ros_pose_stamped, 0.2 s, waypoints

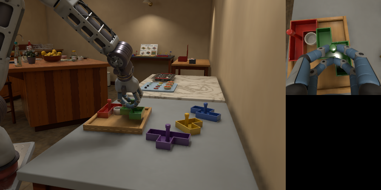R 818 154 90, 26 47 -84, 88 -48 1, 12, tips 19 -14 146, 18 14 146, -18 5 143, -18 -5 143. Camera 611 -798 360, 25 94 -23, 97 -26 0
pose: {position: {x: 0.8184, y: 0.1536, z: 0.0898}, orientation: {x: -0.825, y: -0.492, z: -0.241, w: 0.140}}
gripper: {position: 0.0125}
thumb: {thumb_x: 0.0185, thumb_y: -0.0144, thumb_z: 0.1458}
index: {index_x: 0.0184, index_y: 0.0140, index_z: 0.1455}
middle: {middle_x: -0.0184, middle_y: 0.0054, middle_z: 0.1427}
ring: {ring_x: -0.0184, ring_y: -0.0053, ring_z: 0.1427}

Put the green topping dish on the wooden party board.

pose: {position: {x: 0.8185, y: 0.1534, z: 0.0850}, orientation: {x: -0.826, y: -0.490, z: -0.241, w: 0.140}}
gripper: {position: 0.0000}
thumb: {thumb_x: 0.0186, thumb_y: 0.0029, thumb_z: 0.1379}
index: {index_x: 0.0184, index_y: -0.0100, index_z: 0.1335}
middle: {middle_x: -0.0184, middle_y: -0.0087, middle_z: 0.1345}
ring: {ring_x: -0.0184, ring_y: 0.0087, ring_z: 0.1344}
